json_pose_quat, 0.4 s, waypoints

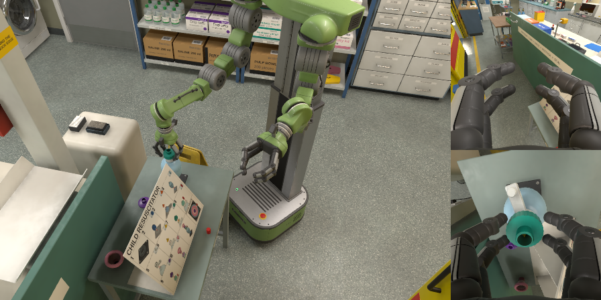R 604 -63 214, 0 0 -100, -53 85 0, 49, tips 18 -32 146, 18 32 146, -18 33 146, -18 -33 146. L 587 444 571, 93 24 -27, 25 -97 0, 29, tips 19 23 146, 18 -22 146, -18 -23 146, -18 23 147. Base. Camera 1048 919 1392, -41 -53 -74, -80 61 0
{"right": {"position": [0.604, -0.063, 0.214], "rotation": [0.002, 0.277, -0.961, 0.002], "gripper": 0.049, "thumb": [0.018, -0.032, 0.146], "index": [0.018, 0.032, 0.146], "middle": [-0.018, 0.033, 0.146], "ring": [-0.018, -0.033, 0.146]}, "left": {"position": [0.587, 0.444, 0.571], "rotation": [0.074, -0.792, -0.099, -0.598], "gripper": 0.029, "thumb": [0.019, 0.023, 0.146], "index": [0.018, -0.022, 0.146], "middle": [-0.018, -0.023, 0.146], "ring": [-0.018, 0.023, 0.147]}, "base": [0.000, 0.000, 0.000]}

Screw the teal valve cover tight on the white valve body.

{"right": {"position": [0.604, -0.063, 0.213], "rotation": [0.002, 0.656, -0.755, 0.002], "gripper": 0.050, "ring": [-0.018, -0.034, 0.146]}, "left": {"position": [0.587, 0.443, 0.571], "thumb": [0.019, 0.022, 0.146], "middle": [-0.018, -0.024, 0.146]}}
